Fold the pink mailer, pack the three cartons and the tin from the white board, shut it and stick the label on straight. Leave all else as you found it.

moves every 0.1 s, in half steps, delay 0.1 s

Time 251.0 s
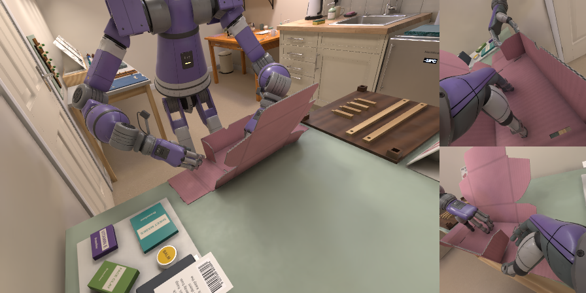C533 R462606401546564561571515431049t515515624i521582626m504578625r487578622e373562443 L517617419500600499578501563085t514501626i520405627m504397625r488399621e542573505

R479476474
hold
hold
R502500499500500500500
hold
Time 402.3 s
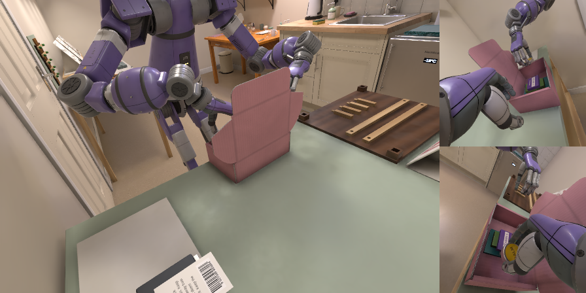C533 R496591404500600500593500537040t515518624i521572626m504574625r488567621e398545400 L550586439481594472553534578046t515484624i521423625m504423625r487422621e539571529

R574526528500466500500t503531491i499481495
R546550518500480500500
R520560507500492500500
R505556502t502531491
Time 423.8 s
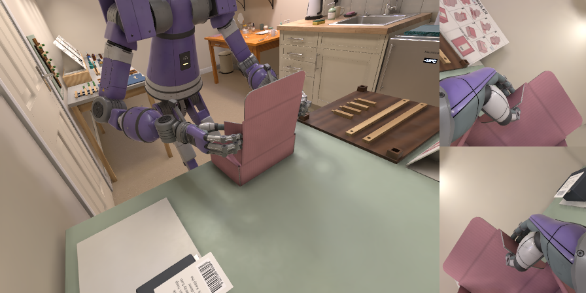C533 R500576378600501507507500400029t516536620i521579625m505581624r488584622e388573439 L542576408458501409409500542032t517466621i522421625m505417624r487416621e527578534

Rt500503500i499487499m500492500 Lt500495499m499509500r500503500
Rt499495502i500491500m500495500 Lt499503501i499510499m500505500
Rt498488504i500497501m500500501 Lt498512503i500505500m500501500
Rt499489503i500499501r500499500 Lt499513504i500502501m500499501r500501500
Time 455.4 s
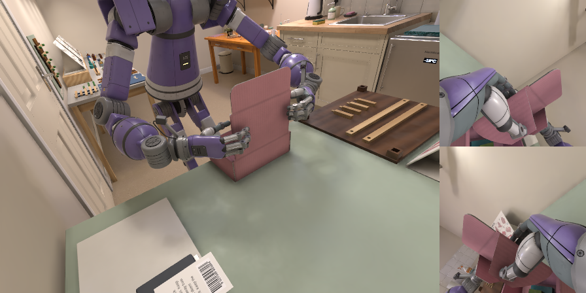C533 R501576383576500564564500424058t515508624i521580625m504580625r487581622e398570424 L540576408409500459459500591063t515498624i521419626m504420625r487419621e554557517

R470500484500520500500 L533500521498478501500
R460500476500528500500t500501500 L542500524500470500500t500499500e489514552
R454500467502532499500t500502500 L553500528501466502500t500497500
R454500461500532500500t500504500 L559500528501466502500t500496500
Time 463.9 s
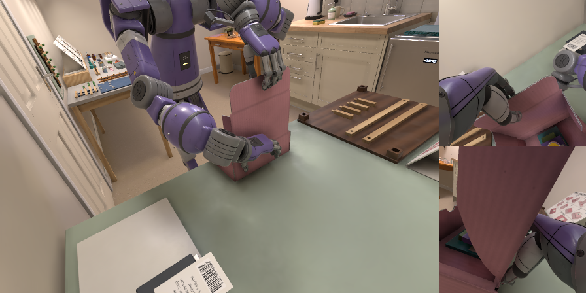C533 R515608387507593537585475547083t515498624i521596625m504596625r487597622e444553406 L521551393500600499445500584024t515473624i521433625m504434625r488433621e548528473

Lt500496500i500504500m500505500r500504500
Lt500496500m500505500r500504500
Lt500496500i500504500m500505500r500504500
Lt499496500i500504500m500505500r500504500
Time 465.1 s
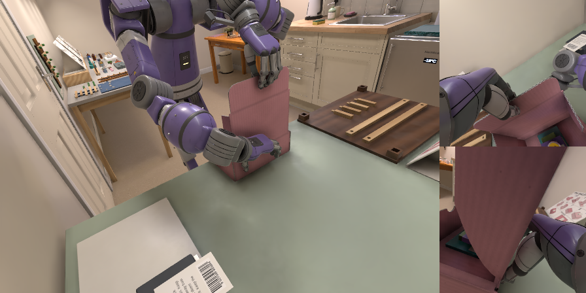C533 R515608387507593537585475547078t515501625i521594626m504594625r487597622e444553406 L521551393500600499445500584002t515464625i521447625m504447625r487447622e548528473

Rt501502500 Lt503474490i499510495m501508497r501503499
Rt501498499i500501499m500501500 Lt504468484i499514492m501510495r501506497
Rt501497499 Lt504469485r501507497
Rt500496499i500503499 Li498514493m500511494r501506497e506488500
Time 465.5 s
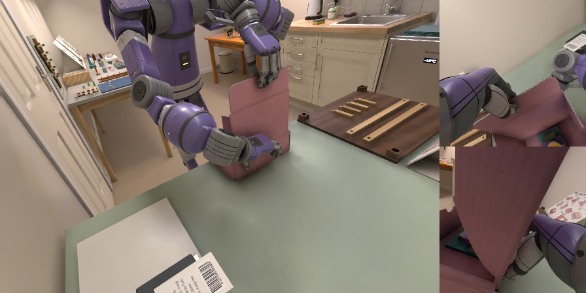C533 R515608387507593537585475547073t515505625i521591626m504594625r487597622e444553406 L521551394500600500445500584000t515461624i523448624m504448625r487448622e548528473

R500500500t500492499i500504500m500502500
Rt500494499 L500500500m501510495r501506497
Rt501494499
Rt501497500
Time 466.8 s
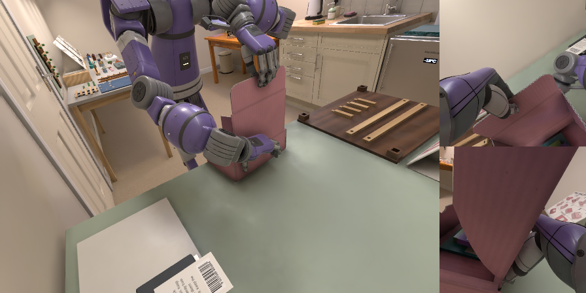C533 R515608387507593537585475547084t515497625i521596626m504596625r487597622e444553405 L520551395506599490446512583000t514460624i518448624m503449625r487449621e550528476

L487508521465498478500
L485512521462498477500
L487516521461498475500
L489520520461498475500
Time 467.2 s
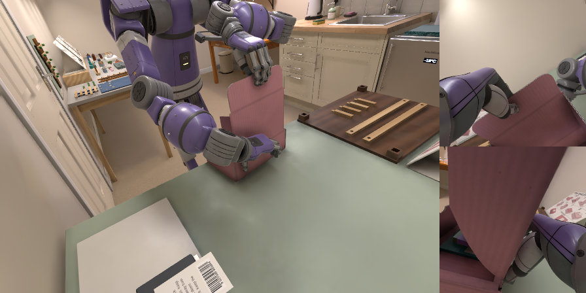C533 R515608387507593537585475547083t515498625i521596626m504596625r487597622e444553405 L518551398521592467450539577000t514460624i518447624m505448625r487449622e552533480

L491524519461498475500
Rt501500499 L492528516463498474500
L493532516463498474500t503473487i502517492m500513493
L495536515462498477500
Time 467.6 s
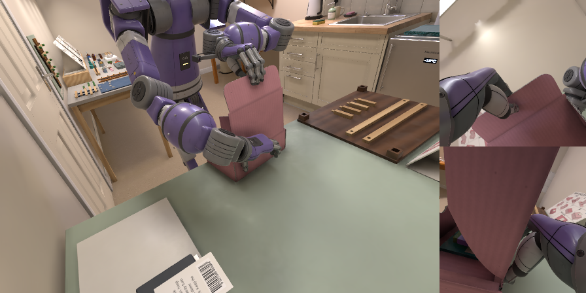C533 R515608387507593536585475547083t514498624i521596626m504596625r487597622e444553405 L515552401537574443460568562000t514459623i518446625m505447626r487447622e552540484

Rt502500500 L498540512462498477500t505472486i502517493m502511495r502506498e488532514
Rt502499500 L503544507461498475500e486530508
L504542505461498475500e481532506
Rt503499501 L505540502462498477500e474540511
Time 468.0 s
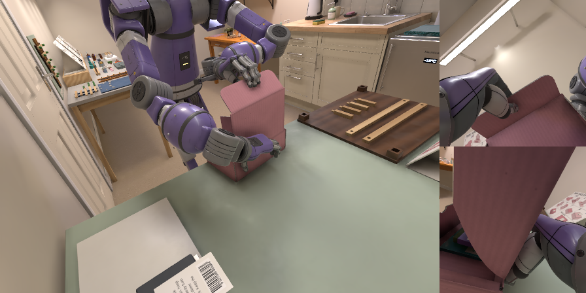C533 R515608387507593536585475547083t514498624i521596626m504596625r487597622e444553405 L514556403547547426475588540000t514457623i516446625m504446626r487446623e550546487

L504536500462498477500e469546515
L506536500462498477500e464550513
L507538497462498477500e461550510
L508536494462498477500e454548508
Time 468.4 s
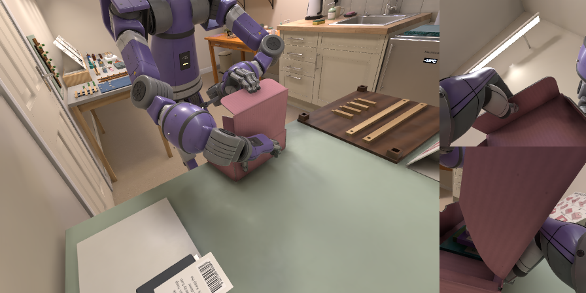C533 R515608387507593537585475547083t516497625i521596626m504596625r487597622e444553405 L514561403553515417492599513000t515458623i517446625m505446627r488446623e544555489

L508534494462498477500e446546505
L510532492465498478500e440540497
Rt500500499 L510530492470500480500e442530490
L507522495480500489500e461518490
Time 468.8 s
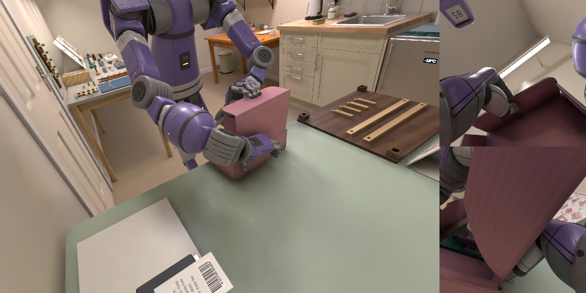C533 R515608387507593536585475547083t516497625i521596626m504596625r487597622e444553405 L515566402554483417509599486000t514458623i517447625m505446627r488446623e533564489

Lm500513493r501508496e483508496
Rt507502501
Ri503500500
Rt509502501
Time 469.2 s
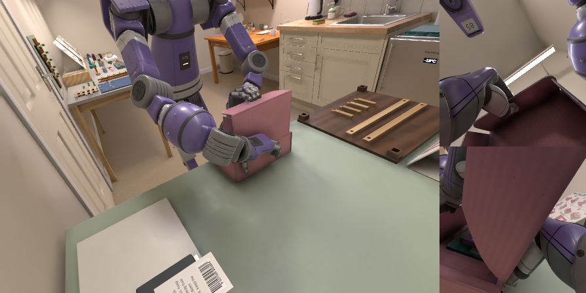C533 R515607386508593536585475547084t510496623i518596625m504596625r487597622e444553405 L515567402552473419515596477000t514458623i517447625m505446627r488446623e528566488

hold
Rt510503501i504500500
Rt511503501
Rt512503502i505500500
Rt513503501
Rt513504501i506500500
Rt514504501
Rt515504501i506499500
Ri506499501
Rt515504501i507499501 Lt504478491i503513495m500510495r501506497
Rt516504501 L504500500506498504500t501492498i501504499m500504499r500502499
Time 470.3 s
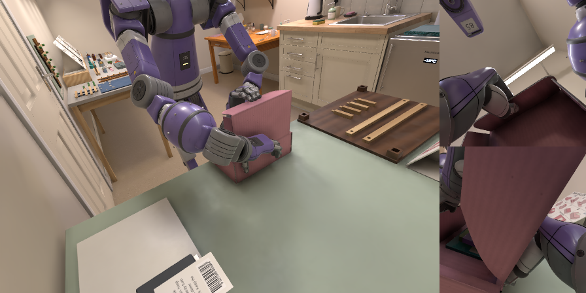C533 R515607386508593535585475547084t512497624i520596625m504596625r487597622e444553405 L515567402552473419515596477000t515458623i517447625m505446627r488446623e528566488

Rt516505501 L502496504509498507500t500501500i499499500m500499500r500499500e514506523
Rt514505501i505499500 L498492510512498508500i498499500m500499500r500498500
Rt507504500i503499500 L494492511512500508500t500502499i499498499m500498499r500498500e512508530
Rt504502500i501500500 L495490509515500511500m500498499r500498500
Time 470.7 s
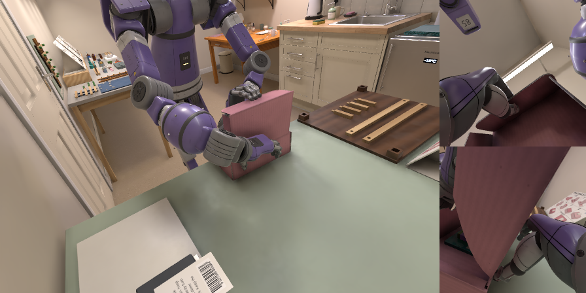C533 R515608387507593536585475547081t525500625i525595626m504596625r487597622e444553405 L515567403553479418511598483001t514460624i517444625m505444627r488444623e531567491

Rt499500500i499500500 L496488506519500514500t500506500i499495499m500494499r500494499
Rt496499500 L499486503524500516500t500512501i500488500m500492500r500488499
Rt494499500i498501500 L501484502527500517500t500517501i501486500m500489499r500483498
Rt493498500i497501500 L502480499529500518500t500519501i501484501m500488499r501479498
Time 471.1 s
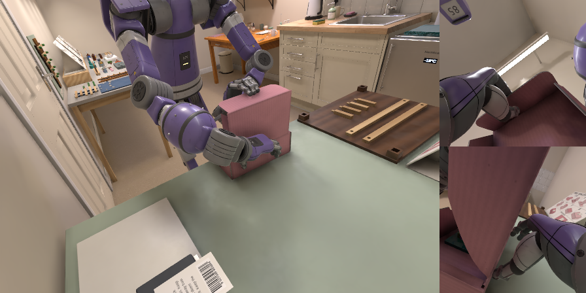C533 R515608387507593537585475547080t525500625i525595626m504596625r487597622e444553405 L514565404555495416502600496013t515466624i517438625m505437627r488437623e535567497

Rt493498499i497501500 L501478497532502519500t500515500i503486501m499486499r500488499
Rt494498499 L503478497532502519500m499491499r500494500
L501476497531500522500m499494500e515490505
L500476500530500520500i501499500m500498500e512490497
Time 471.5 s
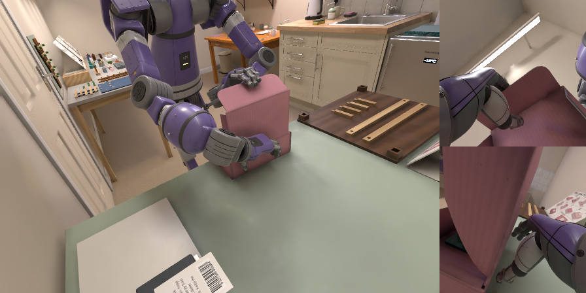C533 R515608387507593537585475547082t517498624i522596626m504596625r487597622e444553405 L514561404553522418488598518049t514485624i520421626m504421626r488419621e539566501

L497474503529500518500m500499500e509492496
L491470515526500515500e505496496
L484462524521500513500
L482458529518500512500
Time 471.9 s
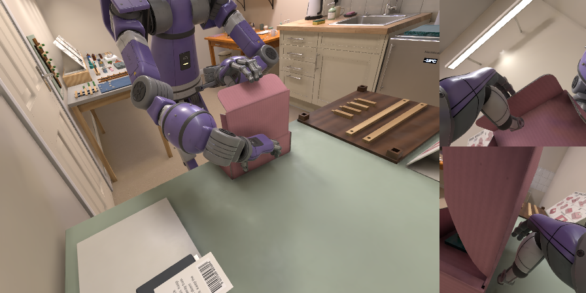C533 R515608387507593537585475547083t515498624i521596626m504596625r487597622e444553405 L513557405549545425475589538052t514486624i521420626m504420625r488419621e541564500

L482454525518500512500
L494450500524500516500e491484458
L505446476529500518500e492472438
L513452462532500519500e496460432
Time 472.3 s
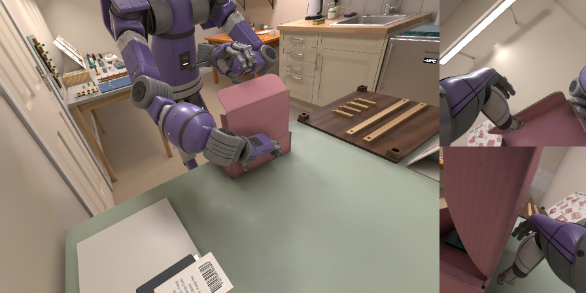C533 R515608387507593537585475547083t515498624i521596626m504596625r487597622e444553405 L510548409543560433467580551052t514486624i521420626m504420625r488419621e539563496

L514466462533500523500e496456437
L520488464536500524500e495464450
L520512466536500524500e489478463
L521522463538500523500
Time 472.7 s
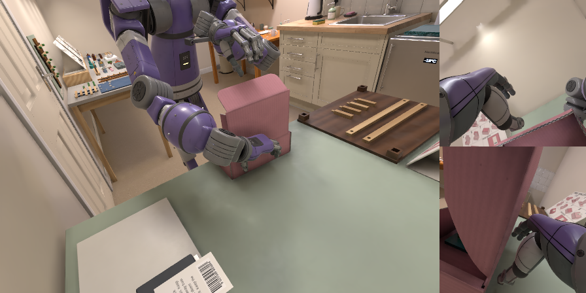C533 R515608387507593537585475547083t515498624i521596626m504596625r487597622e444553405 L513542402532581451456559568052t514486624i521420626m504420625r488419621e538555483

L522522465535500522500
L515514479521500515500
L506506493
hold
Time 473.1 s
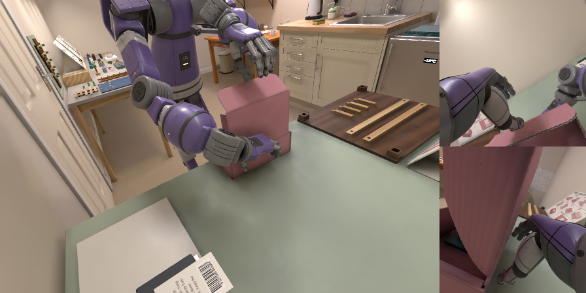C533 R515608387507593537585475547083t515498624i521596626m504596625r487597622e444553405 L516546396519594471449535578052t514486624i521420626m504420625r488419621e536552477

L500500500500500500500
hold
hold
R478484489500502500500 L500502500500502500500
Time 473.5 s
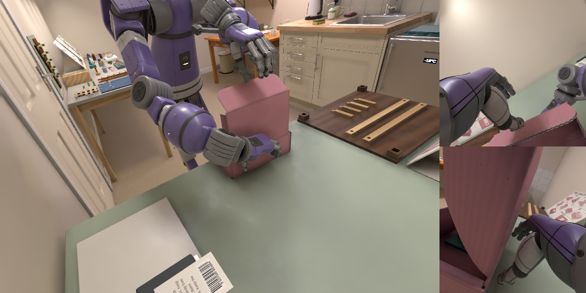C533 R515608387507593537585475547083t515498624i521596626m504596625r487597622e444553405 L517546396518594471448534579052t514486624i521420626m504420625r488419621e536552477

R459466480500506500500 L498506501500504500500
R445458473500508500500 L498508501500504500500
R446458475500508500500 L498510501500504500500
R449458476502508499500 L500510500501504502500
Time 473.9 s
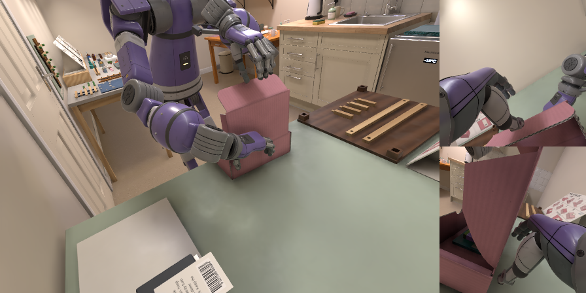C533 R508602383508593536586475544083t515498624i521596626m504596625r487597622e435555404 L516547396518594471450534580052t514486624i521420626m504420625r488419621e536552478

R451460477502508499500e445490488 L501510502503504501500
R466466486e459490489 L500508500502504499500
R483472496 L498508501500504500500
R493476505 L498510501500504500500
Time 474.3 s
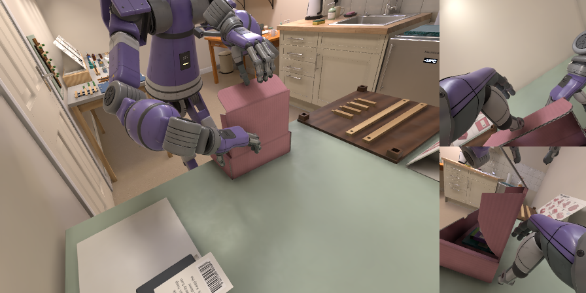C533 R499594379511593536588475540083t515498624i521596626m504596625r487597622e424553402 L516549396517594472452533581052t514486624i521420626m504420625r488419621e536553479

R496476506 L499506503500504500500
R496482506 L496510506501504502500
R496484506 L494512511
R496490510 L489518522503502501500t501501500
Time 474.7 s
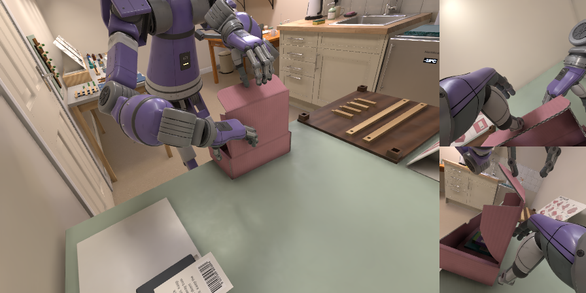C533 R498589380510593536588475540083t515498624i521596626m504596625r487597622e421553401 L516551397515595471455533583052t514486624i521420626m504420625r488419621e537555481

R495496513 L484522530
R493500514 L480526536
R492500512 L479528537e501518523
R492502512 L480530536
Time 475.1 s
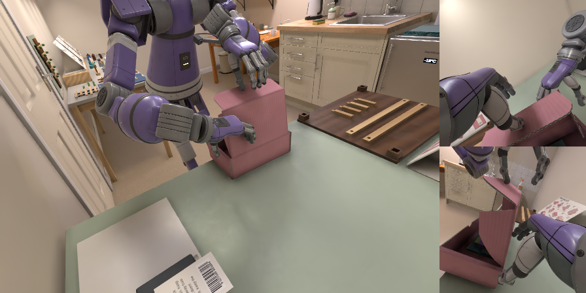C533 R497588382510593536588475540083t515498624i521596626m504596625r487597622e418554402 L513555403515595472455532584051t515486624i521420626m504420625r488419621e536558485

R493502514 L481532534503500501500
R495502513 L483534533t500502501
R493504514 L483534533500500500500t500503501
R494504511 L485534528495500498500
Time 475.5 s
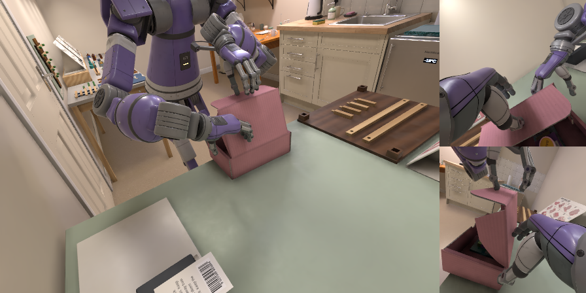C533 R495588385510593536588475540083t515498624i521596626m504596625r487597622e415555403 L509561410514595473455531584051t515485624i521420626m504420625r488419621e536562490

R494504511 L486536523492500497500
R495504509 L489536522491500495500
R495504509 L489536520493500494500t500502500
R497504508 L491532515494500496500e503510529
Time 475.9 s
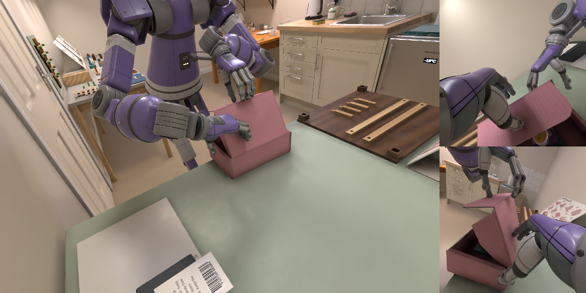C533 R494589387510593536588475540083t515498624i521596626m504596625r487597622e413556404 L506568415516594469456535582052t515487625i521420626m504420625r488419621e536567498

R497506508 L494530511494500496500
R496506506 L497528508492500497500
R496504506 L497526508
R497502503 L498518505497500497500t500500499
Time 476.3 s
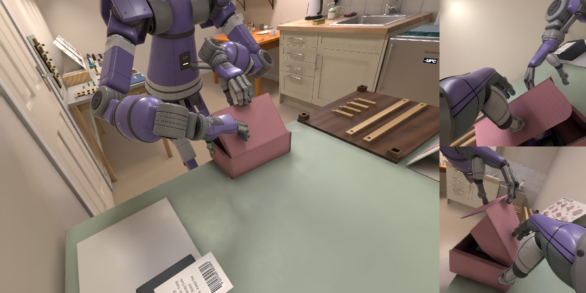C533 R493590389510593536588475540083t515498624i521596626m504596625r487597622e412557405 L504574418519591464457540581054t515488625i521420626m504420625r488419621e536569503

L500508500
Lt500499499
L501500497498500501500
hold
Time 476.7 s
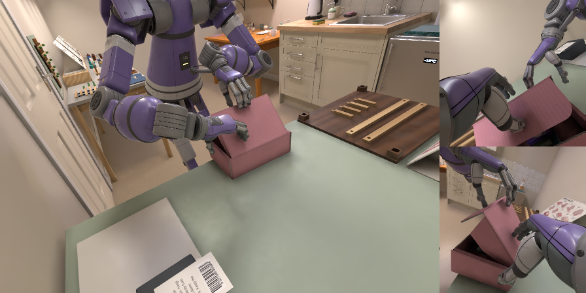C533 R493591390510593536588475540083t515498624i521596626m504596625r487597622e411557405 L504576419520591463457542580054t515489624i521420626m504420625r488419621e536570505

Lt500498501
R503502497
R519508479 Lt500498501
R536516461 Lt500498500
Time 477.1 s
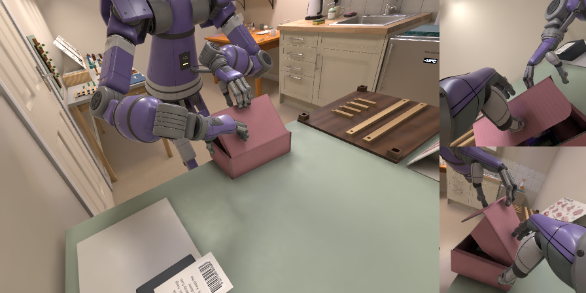C533 R493591389510593536588475540083t515498624i521596626m504596625r487597622e411557405 L504576419520591463457542580053t515488624i521420626m504420625r488419621e536570505

R546524459
R545534468
R544542486
R542548502
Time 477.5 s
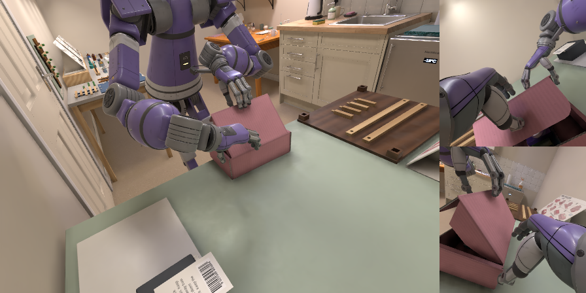C533 R501596382510592537588474540083t515498624i521596626m504596625r487597622e425555403 L504576419520591463457542580052t515487624i521420626m504420625r488419621e536570505

R540548512
R533540517 L502504499
R525526518 L502514499497500499500
R519518520 L502526499497500497500
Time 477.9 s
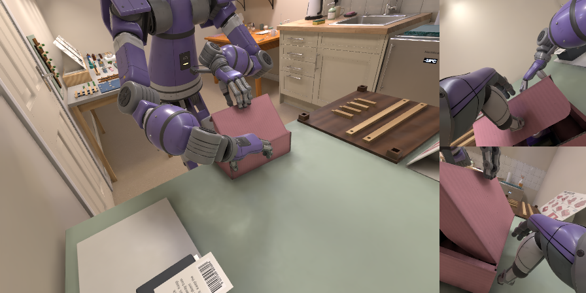C533 R509605384510593537588475540083t515498624i521596626m504596625r487597622e434556405 L504577419520591463457542580052t515486624i521420626m504420625r488419621e536570505

R515512522 L502532499
R515510522 L502534499500500500500
R510506513 L504534494509500505500e503498501
L505530491517500510500
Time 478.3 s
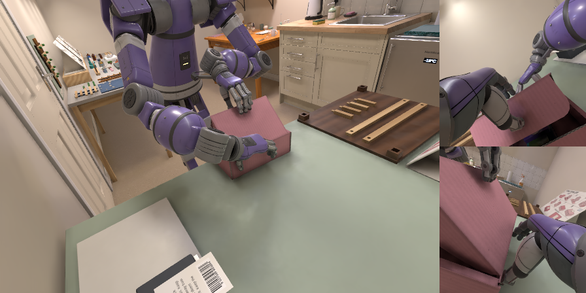C533 R513608388510593536588475540084t514497624i521596626m504596625r487597622e435558407 L504582419520590462458543580052t515487624i521420626m504420625r488419621e535571509

L506520493514500507500
Rt503502501
L502504499
L502502499500500500500t500497500
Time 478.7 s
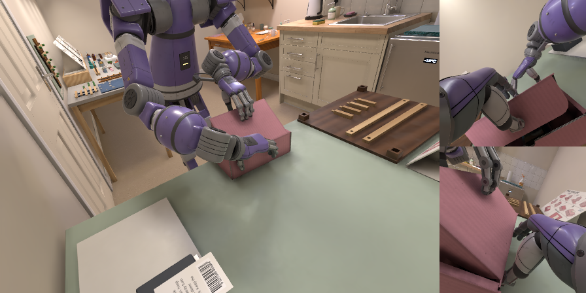C533 R513608388510593536588475540084t513497624i521595626m504596625r487597622e435558407 L504586418516594470456534583054t515488624i521420626m504420625r488419621e535571507

Rt504502501i501501499 Lt500496500
hold
Rt504502501 L502504499497500499500
R499500503 L499518507486498493500t501496500
Rt505502500 L493532516478500488500t501495500
Rt505503500 L490534517483502490500
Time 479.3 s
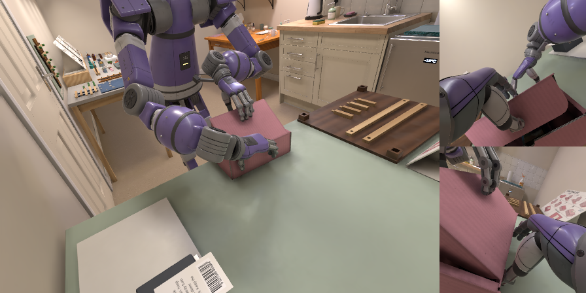C533 R513608388510593536588475540084t514497625i521596625m504596625r487597622e435558407 L504587419517593467456538581053t515488624i521420626m504420625r488419621e535571509

L489526515
L489518511509500505500
Ri501501501 L490512508520500511500e498498484
Rt504502501 L493508505528500515500i501502500m500502500
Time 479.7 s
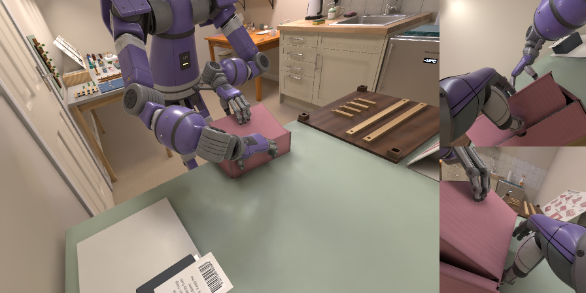C533 R513608389510593536588475540083t515498624i521596625m504596625r487597622e435558407 L502592422520590462458543580054t515487624i521418626m504418625r488419621e534573514

R500500500i500499500 L497506503528500515500m500503500
Ri499499500 L496510506524500512500t500501500
Rt501501500 L494518511519500509500t500502500
Rt500500499 L493520514511500506500t499503500m501503499
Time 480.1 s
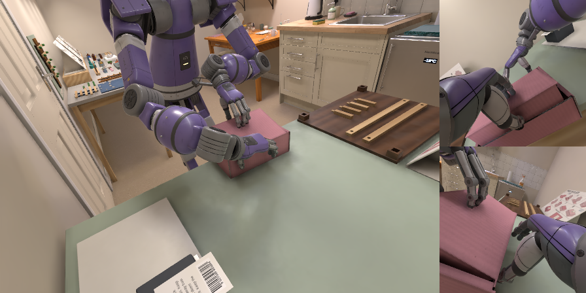C533 R513608389510593536588475540082t518499625i522596625m504596625r487597622e435558407 L501594423511597479454524586050t516484624i521420626m504418626r488419621e533573510

Rt497498499 L494520511506500504500
L496520510m501503499
L495518509m500503500
L496514506
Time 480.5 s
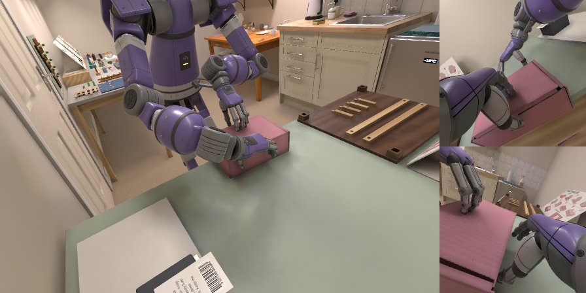C533 R513608389510593536588475540083t516498624i521596625m504596625r487597622e435558407 L499598426508598484454518587052t515486624i522420626m505420625r488419621e532574511

L498510505
hold
Lm500501500
hold
